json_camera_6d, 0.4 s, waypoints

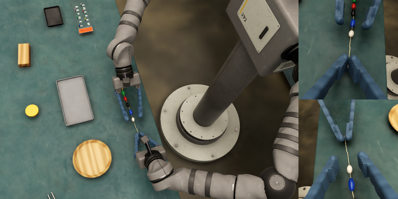R -62 60 1231, 17 94 31, -95 24 -21, 35. L -36 144 1226, -31 -39 86, 94 -26 22, 0. Camera 1203, 10 -39 -92
{"right": {"position": [-0.062, 0.060, 1.231], "rotation": [0.274, 0.255, -0.927, -0.947, 0.239, -0.214], "gripper": 0.035}, "left": {"position": [-0.036, 0.144, 1.226], "rotation": [-0.141, -0.880, -0.453, 0.939, -0.264, 0.219], "gripper": 0.000}}

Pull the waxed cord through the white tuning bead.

{"right": {"position": [-0.066, 0.020, 1.197], "rotation": [0.304, 0.424, -0.853, -0.944, 0.252, -0.211], "gripper": 0.070}, "left": {"position": [-0.027, 0.167, 1.217], "rotation": [-0.141, -0.880, -0.454, 0.940, -0.264, 0.218], "gripper": 0.000}}
